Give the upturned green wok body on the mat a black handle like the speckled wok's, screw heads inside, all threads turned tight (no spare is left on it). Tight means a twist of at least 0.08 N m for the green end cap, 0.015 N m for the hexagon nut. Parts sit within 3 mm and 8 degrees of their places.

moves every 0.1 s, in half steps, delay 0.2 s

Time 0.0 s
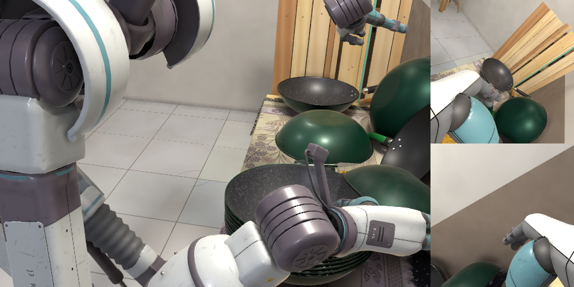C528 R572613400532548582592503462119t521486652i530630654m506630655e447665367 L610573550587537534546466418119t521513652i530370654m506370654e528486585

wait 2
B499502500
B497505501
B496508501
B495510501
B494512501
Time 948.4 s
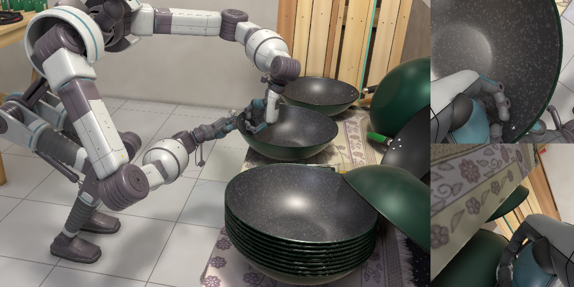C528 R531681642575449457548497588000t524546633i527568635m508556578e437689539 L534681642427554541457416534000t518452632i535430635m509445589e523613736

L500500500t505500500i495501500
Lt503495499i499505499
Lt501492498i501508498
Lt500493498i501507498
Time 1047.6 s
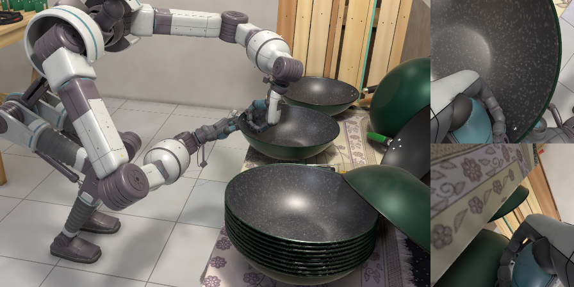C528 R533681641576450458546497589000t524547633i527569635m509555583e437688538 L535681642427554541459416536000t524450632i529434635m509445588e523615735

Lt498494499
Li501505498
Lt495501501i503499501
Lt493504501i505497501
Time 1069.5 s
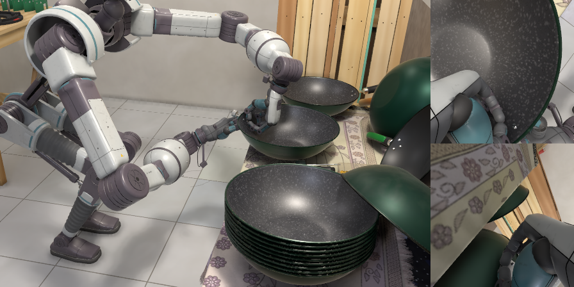C528 R533681641576450458546497589000t524546633i528569635m509555584e437688538 L535681643427554541459416536000t524453633i528431636m509445579e522615736

Lt500505500m500500503
Lt501503500i498497500m500500503
Lt502501500
Lt502500500i499500500m500500502
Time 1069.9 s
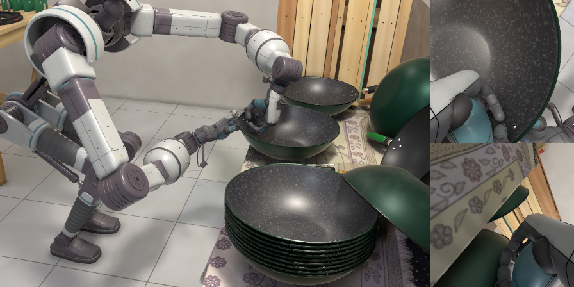C528 R533681641576450458546497589000t524546633i528568635m509555584e437688538 L535681643427554541459416536001t524458633i528427635m509446584e522615736

Lt501497500i500502500m500500502
Lt501493499i501506500
Lt501490498i501509499m500500502
Lt499492498i501508498
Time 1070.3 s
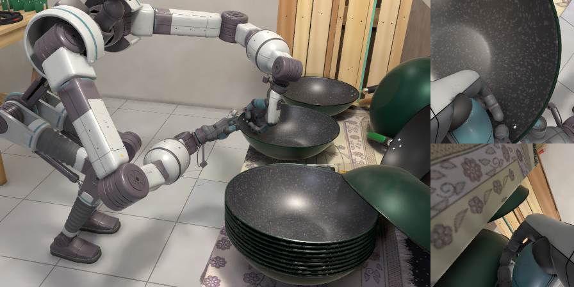C528 R533681641576450458546497589000t524546633i528568635m509555584e437688538 L535681643427554541459416536000t526455633i527428635m509446586e522615736

hold
Lt498494498i502507497
Lt498493498
Lt497493498i503508497
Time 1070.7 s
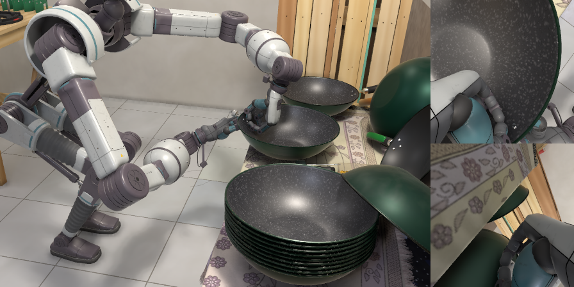C528 R533681641576450458546497589000t524546633i528568635m509555584e437688538 L535681643427554541459416536000t525453633i527430636m509446588e522615736

Lt497492497i503508497
Lt498492497i503508497m500500501
Lt498494498i502507497
hold
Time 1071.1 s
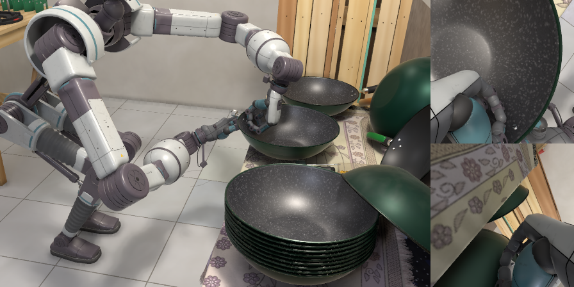C528 R533681642576450458546497589000t524546633i528568635m509555584e437688538 L535681643427554541459416536000t521447632i532434635m509446588e522615736

Lt495502501i502501500
Lt494505502i504498501
Lt493506502i504497501
Lt497506501i502496501
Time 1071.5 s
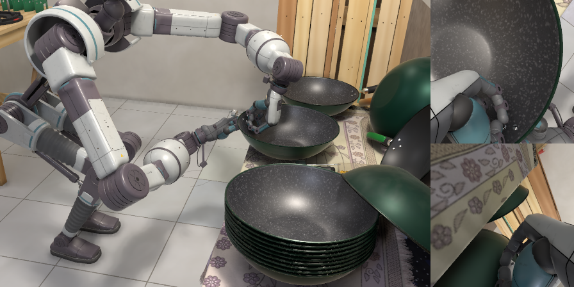C528 R533681642576450458546497589000t524546633i528568635m509555584e437688538 L535681643427554541459416536000t516448633i536434636m509446588e522615736

Lt504507500i497494500
Lt509508500i492494499
Lt511506501i490495500
Lt508502500i493499500
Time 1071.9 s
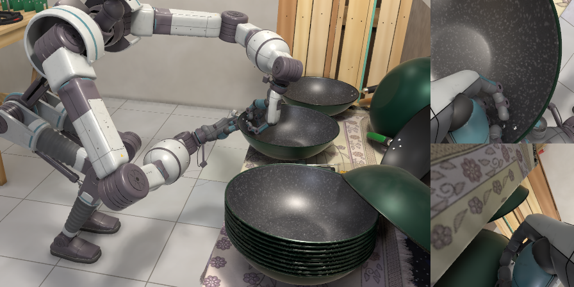C528 R533681642576450458546497589000t524546633i528568635m509555584e437688538 L535681643427554541459416536000t518455633i534428636m509446588e522615736

Lt504496499i497504499
L500500500t502492498i500508498
Lt501491498i501509498
Lt499494499
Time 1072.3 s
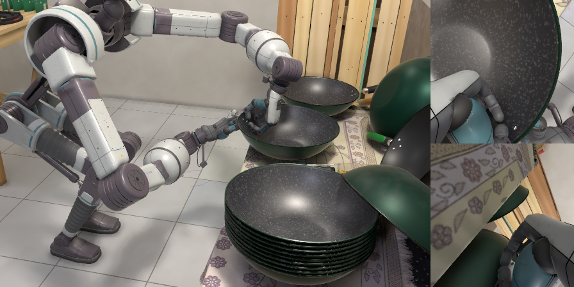C528 R533681642576450458546497589000t524546633i528568635m509555584e437688538 L535681643427554541459416536000t526453632i527430635m509446588e522615736

hold
hold
Li501505498
Lt499497499i502505498
Lt498497499
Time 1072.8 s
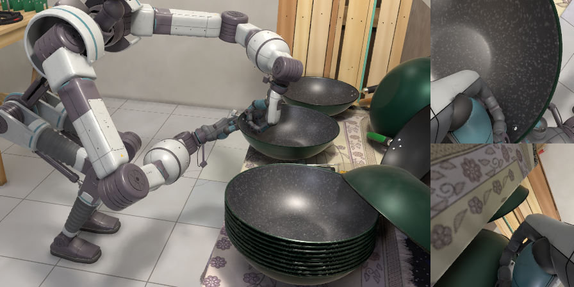C528 R533681642576450458546497589000t524547633i528568635m509555584e437688538 L535681643427554541459416536000t525449632i528433635m509446588e522615736

hold
hold
Li501505498
Lt498506501i502497500
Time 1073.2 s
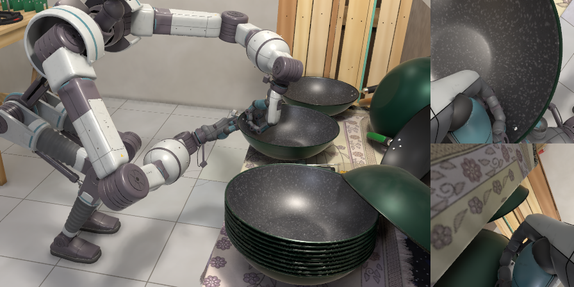C528 R533681642576450458546497589000t524546633i528568635m509555584e437688538 L535681643427554541459416536000t524449632i529433635m509446588e522615736

Lt496508501i502494500
Lt497508501
Lt500505501i499496501
Lt504503500i497498500
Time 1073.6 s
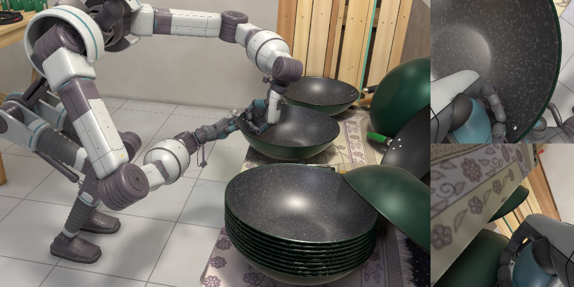C528 R533681641576450458546497589000t524546633i528568635m509555584e437688538 L535681643427554541459416536000t521455633i531428635m509446588e522615736

Lt505502500i496499500
Lt504500500
Lt502497500i498503500
Lt501493499i500507499
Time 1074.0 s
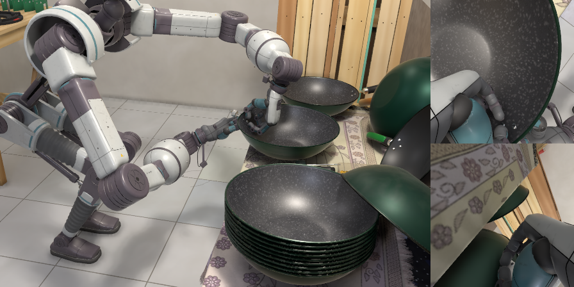C528 R533681641576450458546497589000t524546633i528568635m509555584e437688538 L535681643427554541459416536001t525458633i527426635m509446588e522615736

Lt501490498i501509498
Lt499492498i501508498
hold
Lt499498499
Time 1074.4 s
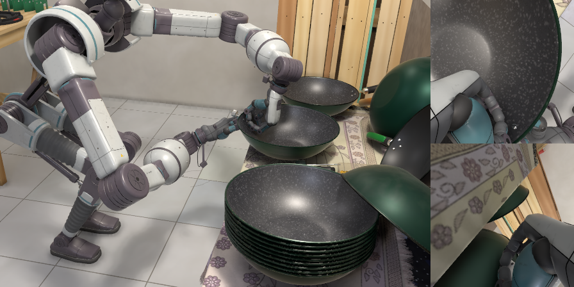C528 R533681641576450458546497589000t524546633i528568635m509555584e437688538 L535681643427554541459416536000t526449632i527432635m509446588e522615736

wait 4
Lt499498499
hold
Lt501499499i501503498
Lt500504501i500499500
Lt499508501i500494500
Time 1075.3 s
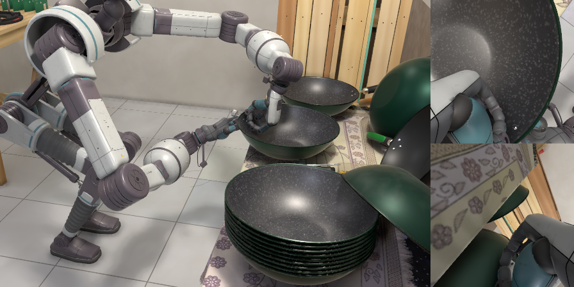C528 R533681641576450458546497589000t524546633i528568635m509555584e437688538 L535681643427554541459416536000t525449632i527432635m509446588e522615736

Lt498508501
Li501495501
hold
hold
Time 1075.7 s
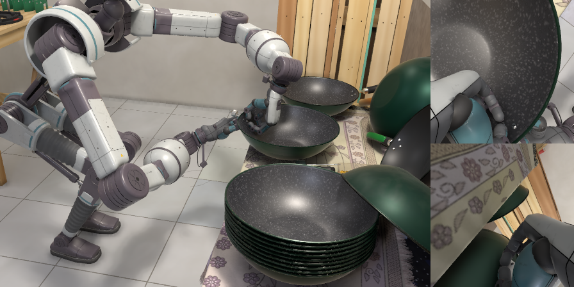C528 R533681641576450458546497589000t524546633i528568635m509555584e437688538 L535681643427554541459416536000t524457633i528427635m509446588e522615736

Li500499500
Li499500500m500500501
Li499499500m500500504
Li499499500
Li499499500
L498500500500500498500i499499500
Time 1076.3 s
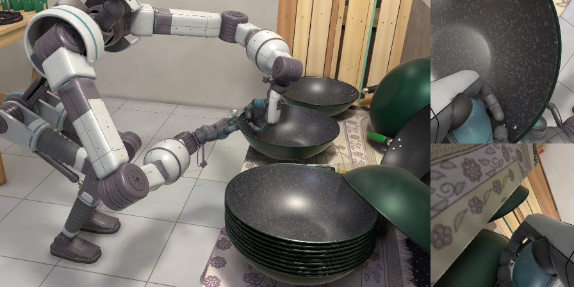C528 R533681641576450458546497589000t524546633i528568635m509555584e437688538 L535681643427554541459416536002t524458633i528426635m509446592e522615736

L498500500497498496500i499499500
L498500500497498496500i499499500
Li499499500
hold
